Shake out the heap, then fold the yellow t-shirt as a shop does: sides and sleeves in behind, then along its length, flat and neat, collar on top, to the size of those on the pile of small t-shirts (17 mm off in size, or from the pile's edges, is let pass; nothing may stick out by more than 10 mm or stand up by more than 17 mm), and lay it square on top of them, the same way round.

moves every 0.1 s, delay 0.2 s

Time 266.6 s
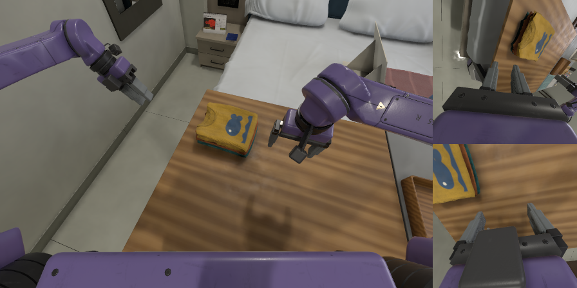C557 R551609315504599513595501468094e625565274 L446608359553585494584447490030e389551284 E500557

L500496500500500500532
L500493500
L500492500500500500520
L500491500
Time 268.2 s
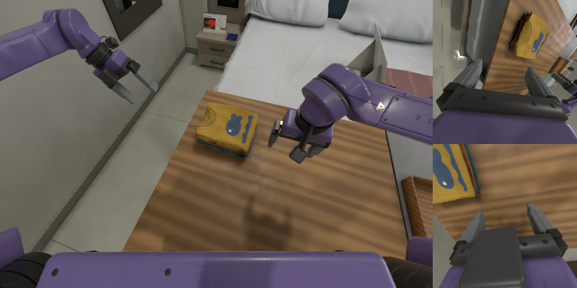C557 R551609315504599513595500468094e625565274 L446603359553585494584447490094e389549283 E500557

hold
hold
hold
hold
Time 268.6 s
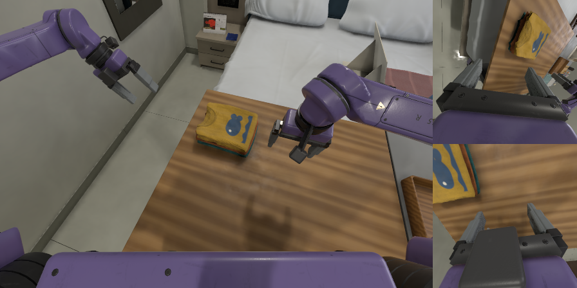C557 R551609315504599513595500468094e625565274 L446603359553585494584447490094e389549283 E500557

done
